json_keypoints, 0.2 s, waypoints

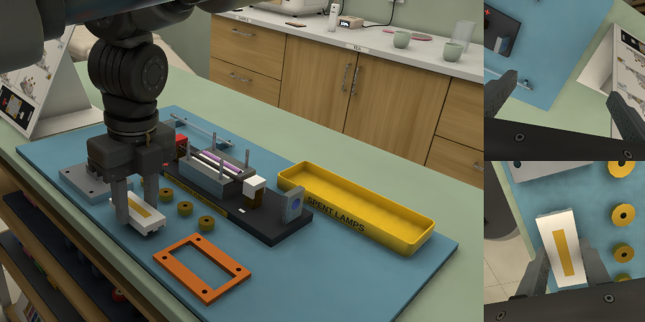R 438 -188 889, 0 0 -100, 97 -26 0, 37. L 626 70 1098, 0 0 -100, 0 100 0, 110. Camera 50 -554 1258, 78 40 -48, 49 -87 7
{"right": {"points": [438.1, -187.6, 1008.9, 410.7, -180.2, 888.9, 465.3, -194.9, 888.8]}, "left": {"points": [626.0, 69.8, 1217.9, 626.1, 134.8, 1097.9, 626.1, 4.8, 1097.9]}}

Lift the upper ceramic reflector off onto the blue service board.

{"right": {"points": [437.4, -188.3, 999.7, 414.8, -182.2, 879.7, 459.9, -194.3, 879.7]}, "left": {"points": [626.1, 69.9, 1217.8, 626.3, 134.8, 1097.8, 626.2, 4.8, 1097.9]}}
